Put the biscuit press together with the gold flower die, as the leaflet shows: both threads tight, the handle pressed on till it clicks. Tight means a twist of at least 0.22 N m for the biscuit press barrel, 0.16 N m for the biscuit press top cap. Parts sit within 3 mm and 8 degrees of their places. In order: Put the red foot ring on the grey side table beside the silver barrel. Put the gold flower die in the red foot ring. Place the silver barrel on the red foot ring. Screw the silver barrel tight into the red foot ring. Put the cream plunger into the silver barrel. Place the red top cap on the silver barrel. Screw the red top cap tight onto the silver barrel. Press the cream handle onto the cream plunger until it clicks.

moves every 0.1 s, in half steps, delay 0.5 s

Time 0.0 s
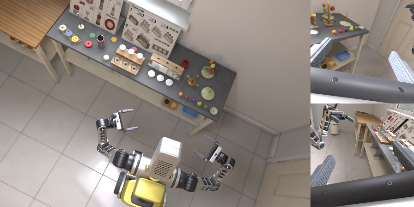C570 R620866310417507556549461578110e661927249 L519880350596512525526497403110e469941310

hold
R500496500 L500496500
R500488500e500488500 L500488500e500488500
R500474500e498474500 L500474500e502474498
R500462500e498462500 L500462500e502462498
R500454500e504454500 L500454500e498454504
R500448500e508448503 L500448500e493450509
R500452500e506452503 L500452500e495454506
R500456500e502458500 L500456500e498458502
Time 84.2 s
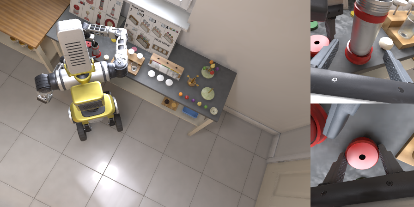C570 R423931511500600500400500507059e490858489 L433918487574536557561500421086e364909390

R493392527498498500500
R493390527500496500500
R496390524500494500500
R507392513500484500500
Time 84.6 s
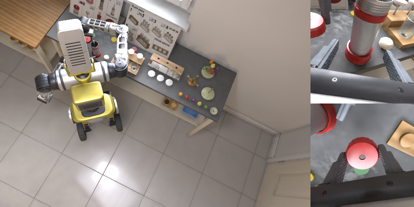C570 R423912514500600500400500506059e491847491 L433918487574536557561500421086e364909390

R520400496500472500500
R540436462500456500500
R557478427500444498500
R561510410500448498500
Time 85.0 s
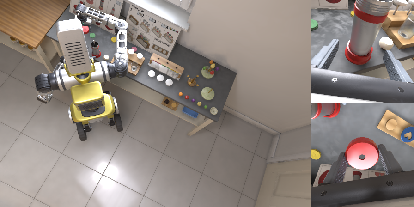C570 R422892520500600500400500504059e488839492 L433918487574536557561500421086e364909390

R554524403498460500500e573512489
R543534408498472500500e561514488
R536538421498480500500
R523538450498488500500
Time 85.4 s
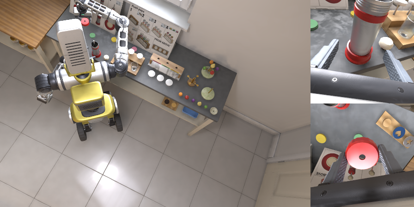C570 R426872518499600500401499484059e492830492 L433918487574536557561500421086e364909390

R508536479
R500524496
hold
hold
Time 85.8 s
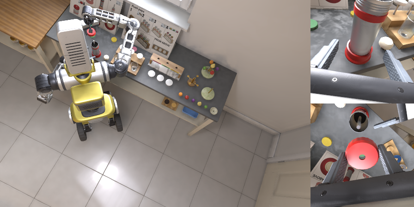C570 R438877497500600501412500453059e511833489 L433918487574536557561500421086e364909390

hold
R500510498
R502520498
R502530498
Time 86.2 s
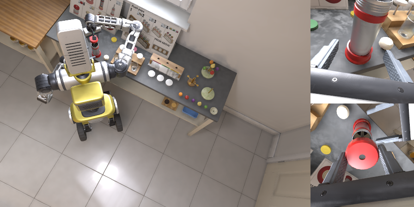C570 R440882493500600500414500450059e512835489 L433918487574536557561500421086e364909390

R500534500
R500538500
R500538500 L502500500
R500536500 L508504505
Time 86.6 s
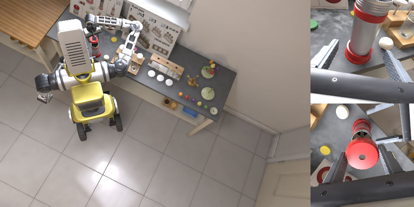C570 R440884492500600500414500450059e512836489 L433918487574536557561500421086e364909390

R500532500500498500500 L515508512
R500522500500496500500 L522510518
R500512500500488500500 L528514521500500500492
R500504500500462500500 L528514523
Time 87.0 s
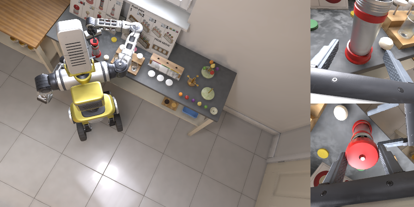C570 R441892492500600500414500450059e513840489 L433918487574536557561500421086e364909390

R500502500500436500500 L524512520500500500487
R500502500500418500500 L519510514
R500504500500412500500 L513506509
R500504500500420500500 L506502505
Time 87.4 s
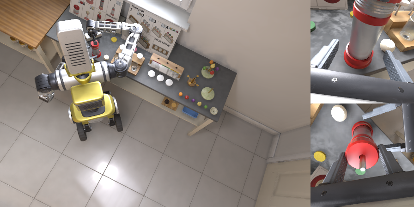C570 R441897492500600500415500448059e513842489 L437920490574536557561500421086e367910393

R500504500500434500500e500492500
R500502500500462500500 L500500500e506500497
R500502500500486500500
hold
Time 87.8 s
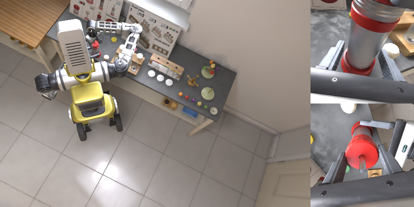C570 R441898492500600500457500410059e513843489 L442922494574536557561500420066e371910397

hold
hold
R500502500500506500500
R500502500500530500500
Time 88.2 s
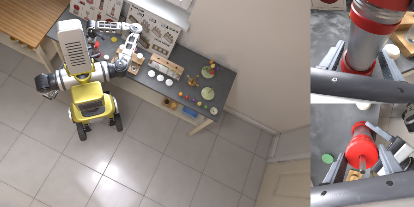C570 R441898492500600500486500401059e513842489 L442922494574536557561500421066e372910397

R500502500500560500500
R500502500500590500500
R500502500500610500500
R500502500500618500500
R500502500500620500500e500500500
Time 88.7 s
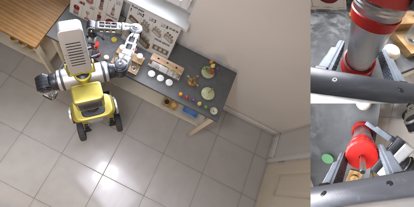C570 R441898492500600500483500401059e513842489 L442922494574536557561500421066e372910397

R500502500500620500500
R500502500500620500500
R500502500500620500500
R500502500500618500500
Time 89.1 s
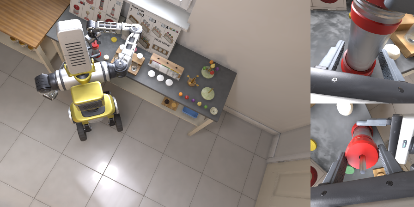C570 R440898492500600500425500434059e513843489 L442922494574536557561500421066e372910397

R500502500500618500500
R500502500500620500500
R500502500500620500500e502500500
R500502500500618500500
